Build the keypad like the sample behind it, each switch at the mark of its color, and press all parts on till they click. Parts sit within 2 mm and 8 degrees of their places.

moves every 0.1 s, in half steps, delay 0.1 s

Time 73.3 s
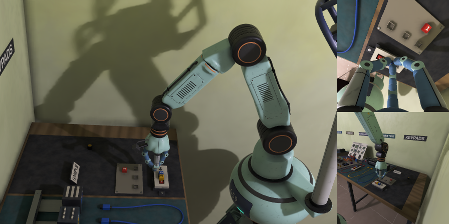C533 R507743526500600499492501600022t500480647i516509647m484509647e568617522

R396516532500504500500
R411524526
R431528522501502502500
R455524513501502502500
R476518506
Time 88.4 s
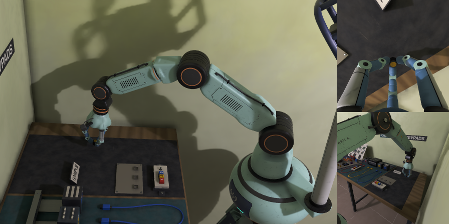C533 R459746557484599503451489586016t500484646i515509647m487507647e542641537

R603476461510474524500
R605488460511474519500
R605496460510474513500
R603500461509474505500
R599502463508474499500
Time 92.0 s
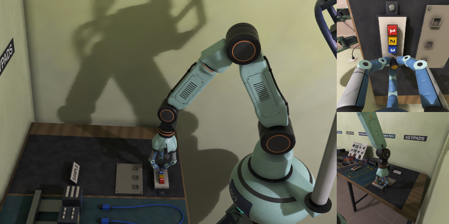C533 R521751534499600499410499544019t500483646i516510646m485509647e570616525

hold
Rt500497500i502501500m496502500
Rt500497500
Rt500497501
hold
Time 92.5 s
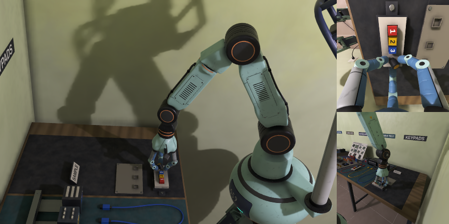C533 R521751534499600499410499544027t500479647i518511646m481511647e569616525

hold
hold
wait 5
R502498499502500499500
R502496499503500497500
R501494497
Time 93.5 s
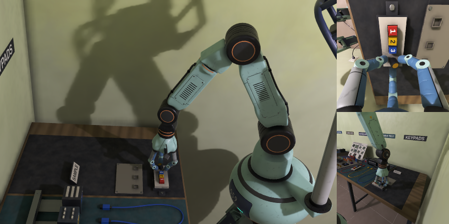C533 R522751533500600500410500544027t500478647i519511646m481511647e570616525

hold
R500498500
R500498500t500506500i496497500m505497500
hold
Rt500506500i496498500m505497500
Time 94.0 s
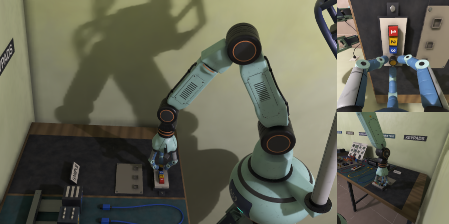C533 R522750533500600500410500544020t500483647i516509647m484509647e570616525

Rt500506500i496498500m505497500
Rt500501500i500500499m505497500
Rt500503498i497498498m503498498
Rt500505497i495496497m505497496
Rm504498497
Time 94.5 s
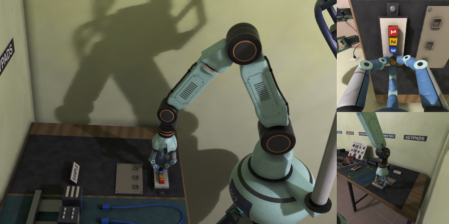C533 R522750533500600500410500544016t500485647i515509646m487508647e570616525

hold
Ri495497498
hold
Rt500503499i496498499m503498499
Rt500501500i499499500m501499500
Rt500499500i501500500m499501500
Rt500497500i503501500m497502500
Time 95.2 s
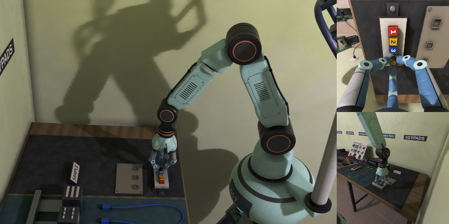C533 R522750533500600500410500544018t500484647i516509647m486508647e570616525

Rt500496499i503502499
hold
Ri499500500m498501500
Ri499499500
hold
R500494500
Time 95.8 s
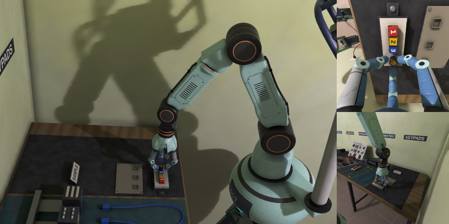C533 R522750533500600500410500544024t500480646i517510646m483510647e570616525

R500488500t500505500i496498500m505497499
R500486500
R500486500t500505500i496498500m505497500
R500490500t500505500i496498500m504498500
R502494499t500505500i496498500m504497500
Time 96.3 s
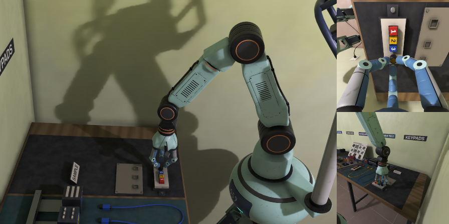C533 R522747533500600500410500544014t500486646i514508646m488507647e573614524

R501496497t500505500i496498500m504497500
Rt500505500i496498500m504497500
R500502500t500505500i496497500m504497500
R500506500t500505500i496497500m505497500
R500510500i496497500
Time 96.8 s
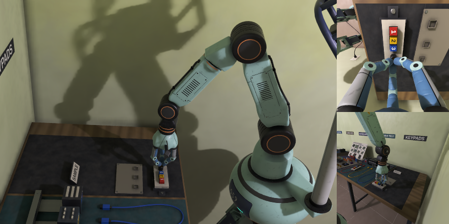C533 R522747533500600500410500544000t500493647i508505647m493504648e573614524

R500512500t500503499i497498499m504498498
R500514500t500506497i494496497m507496496
R500520500
R500526500
R500530500t500509496i492496496m509495496
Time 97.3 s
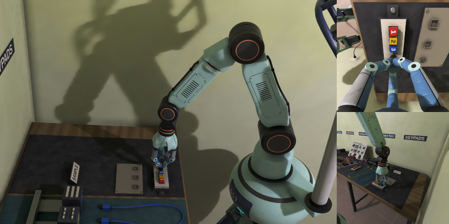C533 R522748533500600500410499544000t500493648i507503647m494503647e571615524

R500534500t500510495i491496495m510495495
R500536500t500511495i490495495m511494495
Rt500512494i489494494m512494494
R500536500i488494493m513493493
Rt500513493i487493492m514492492
Rt500514493i486493492m515492492
Rt500515492i485492491m516491490
R498528501t500515492i484491490m517490490
R498518501m516491490
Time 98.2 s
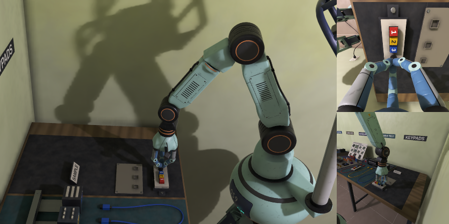C533 R522748533500600500410500544000t500493647i506503646m495503646e571615524

R498502501t500503497i495497496m505497496
R499486498499500503500t500481500i515509501m484509501
R502466484499500512500t500468500i529517501m470517501
R507456471498500521500t500471500i529517501m470517501
R509456466500500524500t500481499m480512500
